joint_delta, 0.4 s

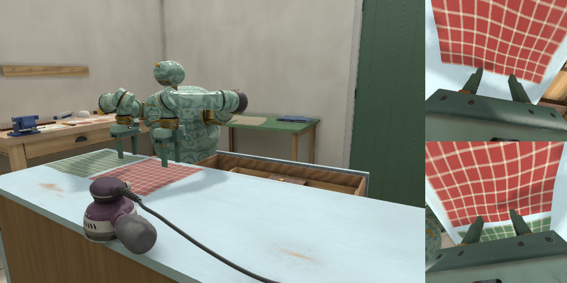R joints 120 -7 -91 55 -117 118 -60, 580 62 199, 0 -1 -100, 99 -13 0, 58. L joints 127 42 -104 79 -113 113 -101, 613 289 202, 1 0 -100, -99 15 -1, 56. Torso joints 174. Base. Camera 1395 839 486, -87 -43 -22, -44 90 -2

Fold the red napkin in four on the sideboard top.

R445537493563483448555500 L435503507504501441527500 B500500500
